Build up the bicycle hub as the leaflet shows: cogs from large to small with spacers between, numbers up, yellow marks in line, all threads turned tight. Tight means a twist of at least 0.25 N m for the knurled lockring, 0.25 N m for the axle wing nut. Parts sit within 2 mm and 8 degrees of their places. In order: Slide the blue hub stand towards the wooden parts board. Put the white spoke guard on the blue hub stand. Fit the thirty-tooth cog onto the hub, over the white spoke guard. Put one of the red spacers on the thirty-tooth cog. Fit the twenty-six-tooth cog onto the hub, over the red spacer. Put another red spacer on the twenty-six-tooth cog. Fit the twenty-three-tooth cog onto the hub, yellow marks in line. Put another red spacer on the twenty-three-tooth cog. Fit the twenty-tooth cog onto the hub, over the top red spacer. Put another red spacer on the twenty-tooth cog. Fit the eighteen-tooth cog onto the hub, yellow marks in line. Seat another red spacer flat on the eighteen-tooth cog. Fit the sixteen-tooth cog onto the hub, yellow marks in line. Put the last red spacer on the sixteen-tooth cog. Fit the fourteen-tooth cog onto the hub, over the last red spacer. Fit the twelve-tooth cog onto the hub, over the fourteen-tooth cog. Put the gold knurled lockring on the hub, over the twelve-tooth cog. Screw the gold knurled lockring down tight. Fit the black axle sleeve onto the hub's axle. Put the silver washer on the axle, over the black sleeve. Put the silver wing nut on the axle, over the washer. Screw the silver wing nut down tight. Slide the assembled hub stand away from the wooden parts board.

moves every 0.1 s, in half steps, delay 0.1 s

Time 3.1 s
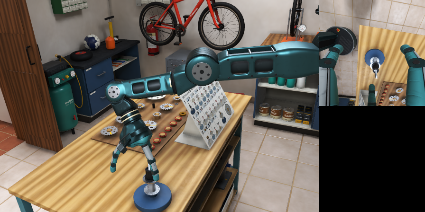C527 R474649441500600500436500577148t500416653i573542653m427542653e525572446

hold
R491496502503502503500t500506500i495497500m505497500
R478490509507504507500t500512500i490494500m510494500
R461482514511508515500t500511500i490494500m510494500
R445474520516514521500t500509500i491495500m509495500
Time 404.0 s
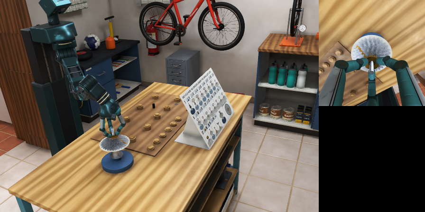C527 R437672530500600499402500520025t500481650i518511651m481511651e394642587

R500514500503554501500t500505498i489494495m511494495
R501514502500554500500t500506498i488493495m512493495
R501514502500556500500t500507497i487492494m513493494
R500514500503552501500i486492493m514492494
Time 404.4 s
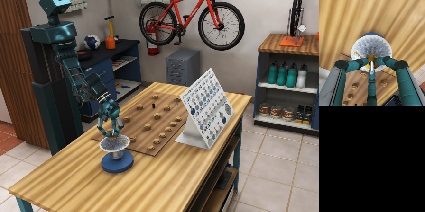C527 R437672530501600499417501556025t500481650i518511651m481511651e396648590

R502514499503538501500t500508496i485491492m515491493
R502514499501522502500
R500514500501510502500t500510495i483490491m517490491
hold
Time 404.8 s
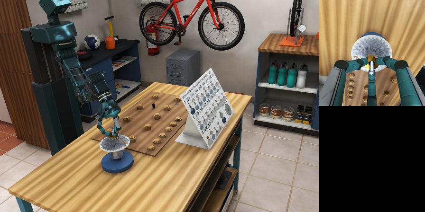C527 R437672530500600500432501574025t500481650i518511651m481511651e398650592

Rm516491491
Rt500509496m516491492
Ri484491492
R500512500500498500500t500504498i490494495m510494495
R500508500502496499500t500494501i501500499m500500499
R500502500503496501500t500488502i509505501m492505501
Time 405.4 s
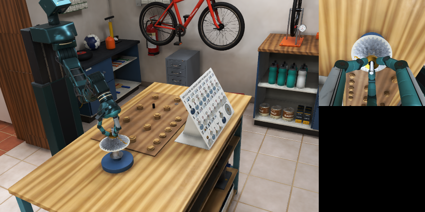C527 R437672531500600499433501574025t500481650i518511651m481511651e398650592

R502494499501496502500t500486503i511506502m491505502
R502494499500496500500t500486503m491505502
Rt500495501i504502501m496502501
R498498501t500499500
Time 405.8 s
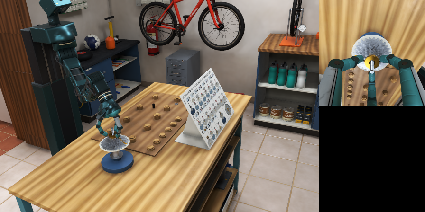C527 R437671530500600500430500572049t500466653i528516652m472516652e398649592

Rt500502500
hold
hold
R500500500500462500500
R498500501500424500500
